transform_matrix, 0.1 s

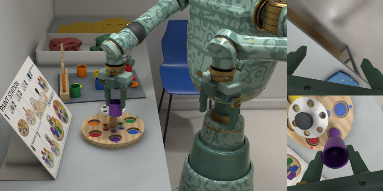R 524 -17 169, 1 0 -100, -56 83 0, 46. L 410 370 272, 1 0 -100, 0 100 0, 110. Base. Camera 1136 1109 843, -49 -75 -45, -84 54 1
right matrix: -0.827 -0.561 0.007 0.524 -0.561 0.828 0.001 -0.017 -0.006 -0.002 -1.000 0.169; gripper: 0.046
left matrix: -1.000 0.000 0.009 0.410 0.000 1.000 -0.003 0.370 -0.009 -0.003 -1.000 0.272; gripper: 0.110
base: 0.000 0.000 0.000

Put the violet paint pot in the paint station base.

right matrix: -0.830 -0.558 0.014 0.524 -0.558 0.830 0.006 -0.018 -0.015 -0.003 -1.000 0.115; gripper: 0.041
